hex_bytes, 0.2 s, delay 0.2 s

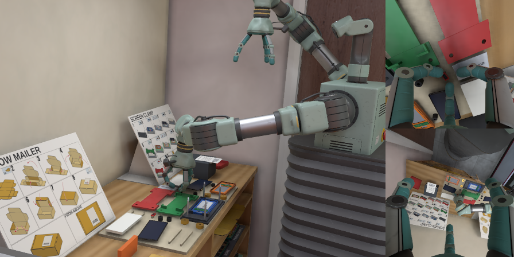R 244 65 1637, 0 100 0, -53 0 -85, 142, tips 0 -82 147, 71 41 147, -71 41 147. L -21 554 1565, -9 100 1, -98 -9 18, 29, tips 0 23 133, 20 -11 133, -20 -11 133. Base. Camera 577, 1 20 98, 100 -6 0

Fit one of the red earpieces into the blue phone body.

8008008008008008000008008008008008008008008008008077FE80A800800800D108007E07F37EA8037F48168027F4800800800
